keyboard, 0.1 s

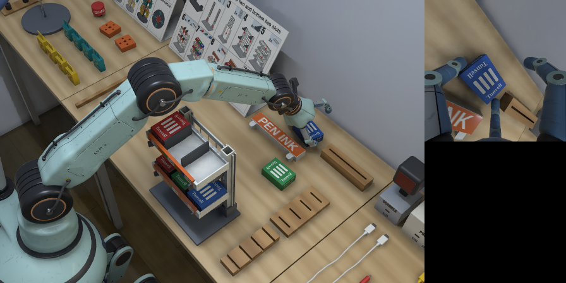R 282 1164 980, 50 82 26, 77 -29 -58, 104, tips 0 -61 147, 52 30 147, -52 30 147. Base. Camera 2062, -1 79 62, 100 1 0

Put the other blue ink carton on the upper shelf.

-
